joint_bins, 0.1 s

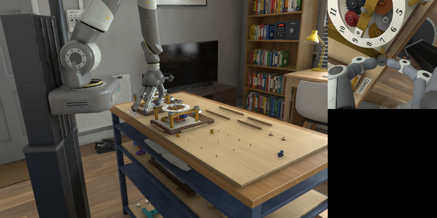R joints 0 28 50 138 -55 36 -159, 306 255 109, 0 0 -100, -53 -85 0, 19, tips 0 -23 158, 30 124 157, 0 20 161, -30 125 157. Torso joints 835. Base. Camera 357 -942 461, -1 95 -30, 100 -1 -5

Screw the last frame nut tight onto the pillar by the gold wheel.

122 125 122 128 135 125 152 6 128 127 127 128 127 129 128 127 127 128 126 129 128 128 128 128
